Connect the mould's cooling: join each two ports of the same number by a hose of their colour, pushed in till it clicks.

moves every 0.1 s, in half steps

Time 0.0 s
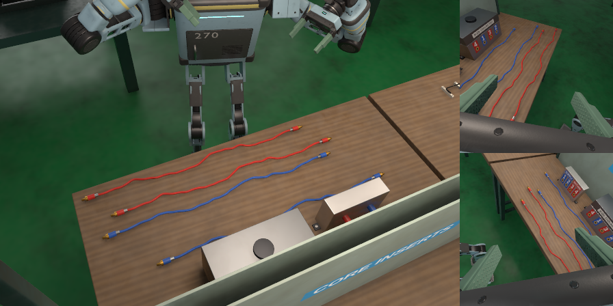C554 R483689522567567470501458409110e390695508 L572708518435553446441510580110e638744576

hold
B504498504
B513493513
B526487525
B539481537
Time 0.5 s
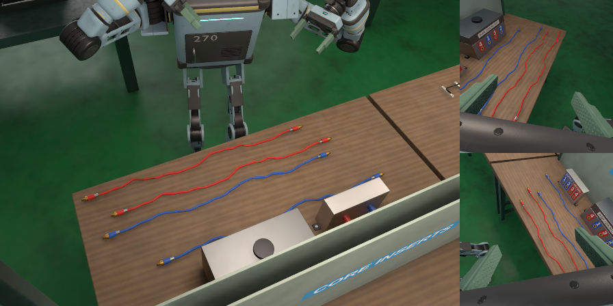C554 R484689515569567473506458410110e391695499 L573708515438553442437510577110e636744575

B549477546
B554474551
B555474553
B552475550
B546478544
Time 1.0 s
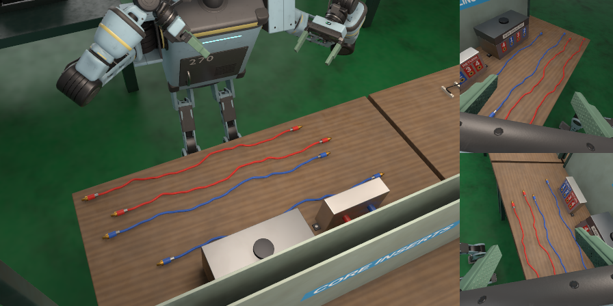C554 R490689482573567487523458412110e402695451 L577708499450553432424510564110e628744572

B537482536
B525488525
B511495512
hold
hold
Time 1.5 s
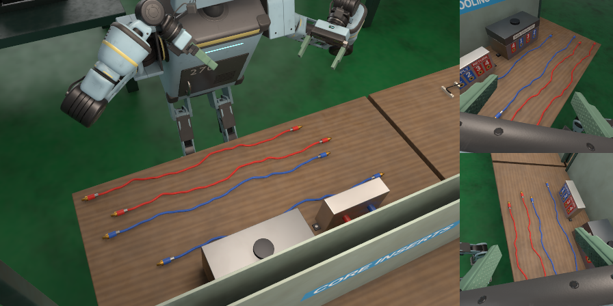C554 R494689473573567491528458414110e409696432 L580708495454553429420510559110e625744570

hold
hold
hold
hold
hold
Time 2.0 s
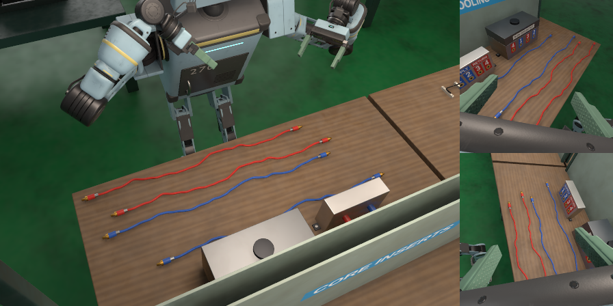C554 R494689473573567491528458414110e409695432 L580708495454553429420510559110e626744570

R500510484502510500500 L513510489502492500500
R500522464506520501497 L525522472504482498497
R497534449508528501500 L536530461508476499500
R496538443510532501500 L540534458508472499500
R496540441510536501500 L544538458508468499500
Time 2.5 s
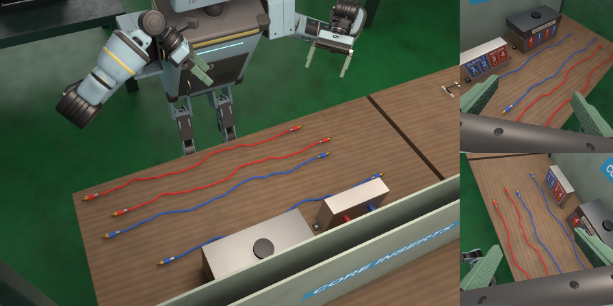C554 R493696462570569480508465407107e404700433 L588715487468558425410508543107e625743572

R496538439510536501496 L546538460508468499495
R496540439508536501500 L546536460508468499500
R494540441508536501500 L546536460508468499500
R494540441508536501500 L544536464508468501500
R492538441508536499496 L544536466506468501496e505492494
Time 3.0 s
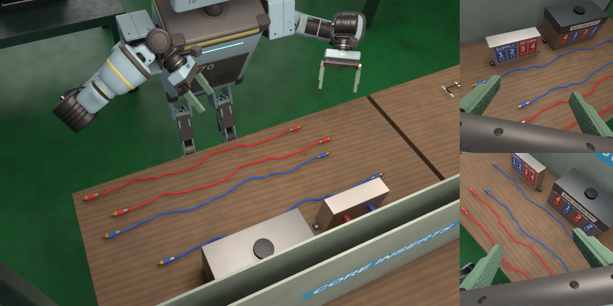C554 R492707446560572464477472407099e400705435 L600725477491564424401505516098e627739574

R492540443508536499500 L544536466506468501500e505494490
R490540443508536499500 L543536468508468501500e506494484
R490540443508536497500 L543534470508468501500
R490542445506536497496 L543536472506468503496
R490540445506536497500 L541536474506468503500
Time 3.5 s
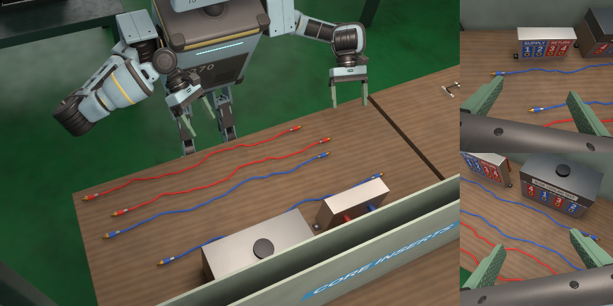C554 R489718430547574451446480418095e398711435 L612735468512568428401504486094e628738569

R487540446506536497500 L541536476506468503500
R485540446506536499500 L539534476504468502500
R485542446504536498496 L539534476504468502496
R487542448504536496500 L538534478506468503500
R487542448504536496500e504514498 L536536478506468503500
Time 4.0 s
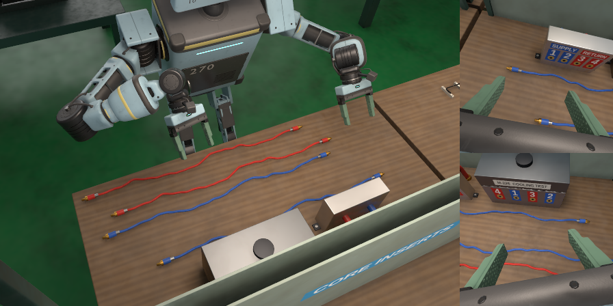C554 R486729416531576442421486440091e398717435 L622744462531572438409503458090e626743560

R485540450504536496500 L536534480504468502500
R485540450505536494496 L534534481504468504495
R485542452505536494500 L534532481502468504500
R485544452502536496497 L532534481502468502500
R485542452502536496500 L530536483504468502500e491506469
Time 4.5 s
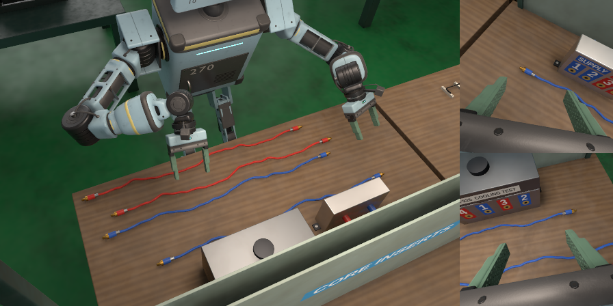C554 R482741402514577438405492469084e400722435 L631753456545575452426501433085e623748550

R483542454502536496500 L530534483502468504496e497494472
R483542454502536496500 L530532485502468504500e501490474
R484546456502536496496 L528534485502468502500e501490472
R484544456500536496500 L526532485502468502500e499490470
R484544458500538498500 L526532485502468502495e497490470
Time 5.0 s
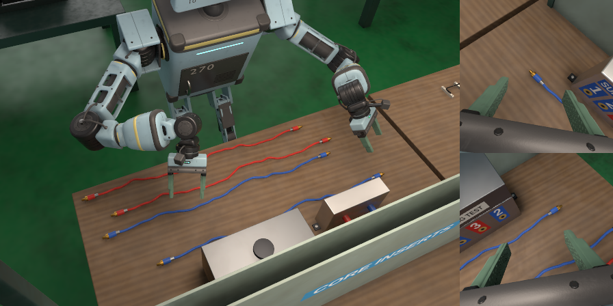C554 R477753390495579438400496502080e405727434 L638762452555577468449501414076e623746542

R484544460500538498500e521502494 L523534486502468504500e495490467
R484544460500536496495e519496492 L523532486500468504500e495490467
R484544460500536496500e521500492 L522532486500468502500e493490465
R486548462500536498500e527500491 L520534486500468502496e492490463
R486544462498536498500e531502493 L518532486500468502500e490488463
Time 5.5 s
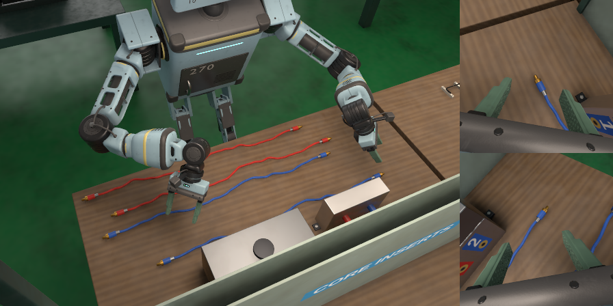C554 R473765379476579444407498537075e411728432 L644771448560579486477500403072e621743532

R486546462498536498495e533504493 L518532486500468502500e488488461
R486548464500536498500e537508494 L516530485500468502500e486488458
R488546465500536498500e541508492 L514532485500468502495e484488456
R489546467498536498500e545510494 L514532485500468500500e482488456
R489544469498536500496 L513532487500470500500e480486456
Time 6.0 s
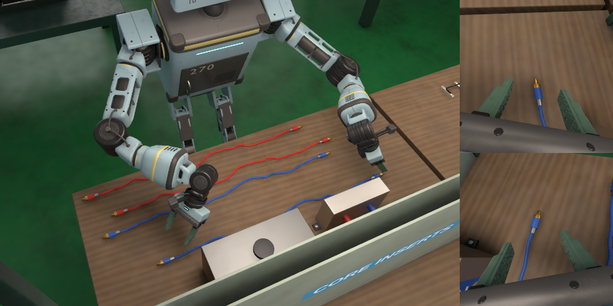C554 R469777370460580455425500566066e422730430 L649780444561579504507500400067e617740521

R491540473500530500500 L509526489500474500500e482484460
R494532479500524500500 L507520491500478500500e483486466
R497518488498514500500 L503512494e490490479
hold
hold
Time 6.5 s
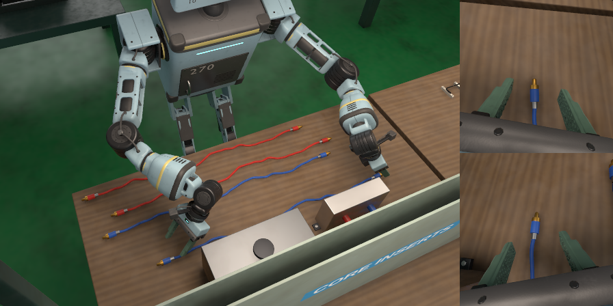C554 R468783366454580461436500577066e430732430 L650783443560579512519500402067e614737513

hold
R480522482500498500470 L498528496500500502467e496500496
R463542466 L497554494e493500491
R461552466 L498558496e493502491
R474546475 L502546498e493506493
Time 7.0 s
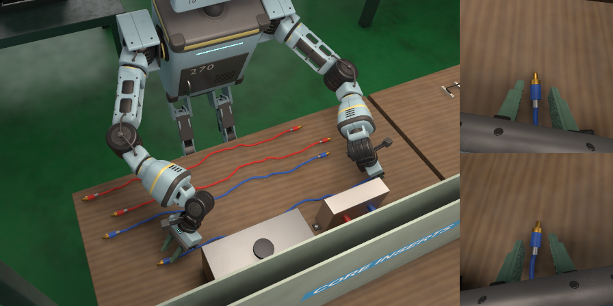C554 R462792360454580461435500576036e429734431 L650793442559580512519501402034e613737512

R485542486 L504540500
R493536493 L504534502
R498520498 L504518500
L502506500
hold
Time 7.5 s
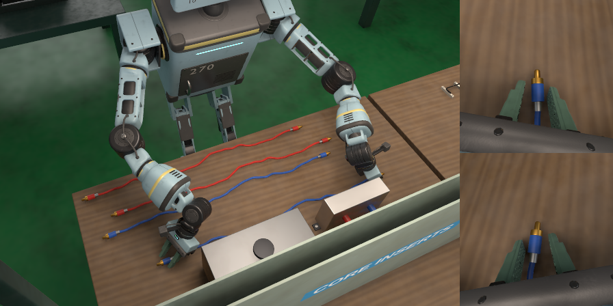C554 R460797359454579460435500576036e431737432 L650798442559580512519500402034e611739511

R500502500502500500464 L500502500498500500466
hold
L500502500500500500500
hold
hold
hold
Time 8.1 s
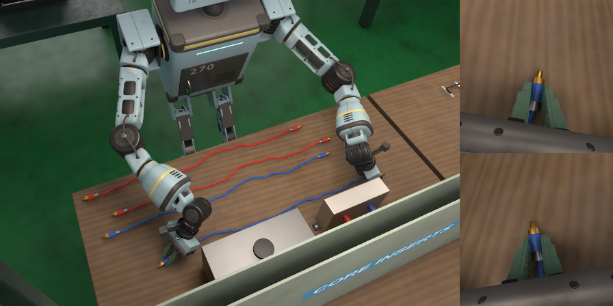C554 R460797359454580461435500576016e431737432 L650798442559580512519500402016e611739511

R506482503500492500500 L494480495500508500500
R512460505500484500500 L487456491500518500500
R519440510500476500500 L477436488500528500500
R524438517500470500500 L469438489500534500500
R528452521500466500500 L463454490500536500500
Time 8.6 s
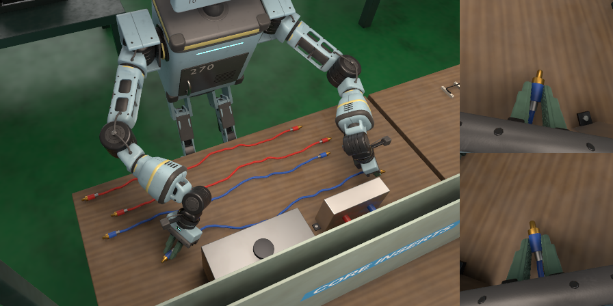C554 R464787361461580453423500564016e423733431 L646787440561580500500500400016e617736517

R532470525500466500500 L459472490500536502500
R533484529502466500500 L455484491500536502500
R533492531502466500500 L454492493500536500500
R531496531500466500500 L454496493500536500500
R533498531500466498500 L452498493500536500500
